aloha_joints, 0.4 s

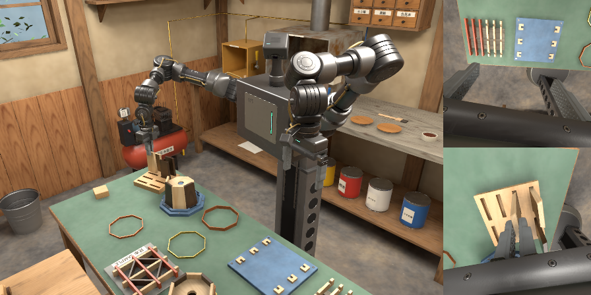R joints 115 50 -123 107 -72 11 28, 494 -384 146, 0 0 -100, -89 -45 0, 8. L joints -5 140 11 102 -78 49 115, 381 505 424, 0 0 -100, 0 -100 0, 110. Torso joints 734. Base. Camera 973 1084 920, -46 -77 -45, -85 53 -3
[-0.086, 2.449, 0.184, 1.783, -1.369, 0.858, 2.002, 1.00, 1.999, 0.865, -2.144, 1.874, -1.263, 0.190, 0.492, 0.07, 0.734, 0.000, 0.000, 0.000]

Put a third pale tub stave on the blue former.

[-0.088, 2.448, 0.183, 1.783, -1.368, 0.856, 2.002, 1.00, 2.262, 0.788, -2.196, 1.893, -1.329, 0.418, 0.607, 0.00, 0.735, 0.000, 0.000, 0.000]
